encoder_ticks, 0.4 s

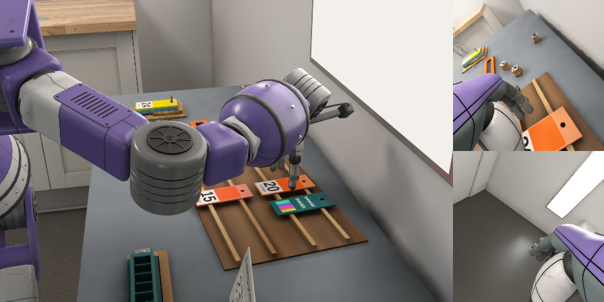R joints 154 26 -78 132 -86 100 -74, 355 -9 281, 0 0 -100, 100 0 0, 96, tips 15 -12 123, 21 106 124, 4 106 125, -13 107 122. L joints 102 38 99 94 -106 -73 57, 15 643 39, 0 0 -100, 99 10 0, 63, tips 15 -8 124, 24 -85 125, 7 -86 126, -10 -40 66. Torso joints 356. Base. Camera 904 380 532, -89 15 -43, 18 98 -3
3805,2345,1162,3548,1071,3188,1203,96,15,-12,123,21,106,124,4,106,125,-13,107,122,3214,2479,3169,3116,845,1219,2697,63,15,-8,124,24,-85,125,7,-86,126,-10,-40,66,356,0,0,2048

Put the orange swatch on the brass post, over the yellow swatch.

3803,2345,1160,3549,1069,3187,1204,96,15,-12,123,21,106,124,4,106,125,-13,107,122,3205,2476,3202,3107,848,1242,2717,55,15,-13,124,24,-81,125,7,-82,125,-10,-40,65,357,0,0,2048
